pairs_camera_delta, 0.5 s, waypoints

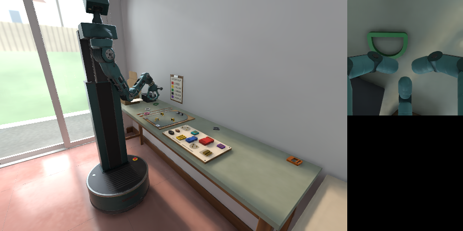R -198 -147 1521, -1 93 36, -77 23 -60, 21, tips 0 -19 137, 16 9 136, -16 9 136. Base. Camera 463, 0 -93 -36

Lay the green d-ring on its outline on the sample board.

position x=+3 y=+46 z=+17 rotation rx=+0.1 ry=+1.6 rz=+0.0 grip=-1 thumb thumb_x=+0 thumb_y=+0 thumb_z=+0 index index_x=+0 index_y=+0 index_z=+0 middle middle_x=+0 middle_y=+0 middle_z=+0 | base forward=+0 left=+0 turn_left=+0.0
